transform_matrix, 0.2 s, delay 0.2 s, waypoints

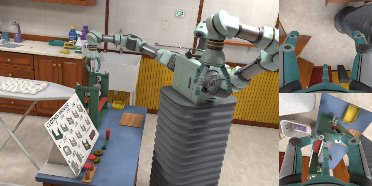R 481 -611 300, -4 3 -100, -75 66 5, 45, tips 0 -30 146, 27 16 147, -27 16 146. L 270 410 528, 0 0 -100, 0 -100 0, 142, tips 0 82 147, 71 -41 147, -71 -41 147. Base. Camera 897 1200 840, -37 -86 -35, -93 37 9
right matrix: -0.658 -0.752 -0.040 0.481 -0.753 0.657 0.033 -0.611 0.001 0.051 -0.999 0.300; gripper: 0.045; thumb: 0.000 -0.030 0.146; index: 0.027 0.016 0.147; middle: -0.027 0.016 0.146
left matrix: 1.000 0.000 -0.002 0.270 0.000 -1.000 -0.002 0.410 -0.002 0.002 -1.000 0.528; gripper: 0.142; thumb: 0.000 0.082 0.147; index: 0.071 -0.041 0.147; middle: -0.071 -0.041 0.147
base: 0.000 0.000 0.000

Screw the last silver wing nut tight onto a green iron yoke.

right matrix: -0.672 -0.740 -0.041 0.494 -0.741 0.671 0.029 -0.552 0.006 0.050 -0.999 0.320; gripper: 0.046; thumb: 0.000 -0.030 0.147
left matrix: 1.000 0.000 -0.001 0.271 0.000 -1.000 -0.001 0.407 -0.001 0.001 -1.000 0.528
